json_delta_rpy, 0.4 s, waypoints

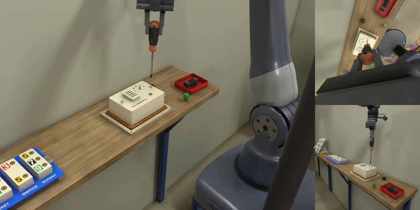R 540 3 291, 1 1 -100, -67 -74 -1, 31. Base. Camera -242 671 720, 61 -55 -57, -64 -76 4

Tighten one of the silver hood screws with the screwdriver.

{"arm": {"position": {"x": 0.4, "y": -0.3, "z": 0.1}, "rotation": {"roll": 0.0, "pitch": 0.1, "yaw": 2.0}, "grip": 0.20}, "base": {"forward": 0.0, "left": 0.1, "turn_left": 0.0}}
